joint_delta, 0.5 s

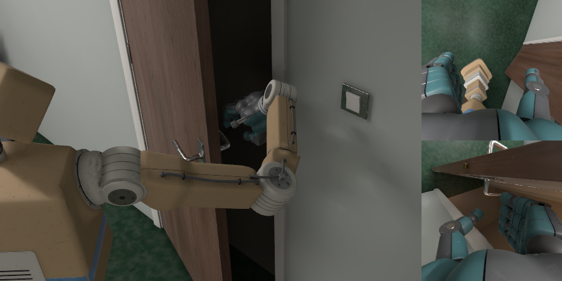R joints 15 64 82 90 -69 -43, 584 -499 1133, 53 39 -75, 61 45 66, 36, tips 0 -33 180, 43 29 183, 14 29 183, -14 29 183, -43 29 183. L joints 43 120 134 126 -94 -160, 298 339 1433, 26 10 -96, 85 -49 18, 156, tips 0 97 180, 43 -93 183, 14 -93 183, -14 -93 183, -43 -93 183. Torso joints 688. Camera -872 -509 2224, 78 6 -62, 2 -100 -8

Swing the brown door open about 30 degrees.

R466499595475532566501t500500500i500500500m500500500r500500500l500500500 L505494501500494504500
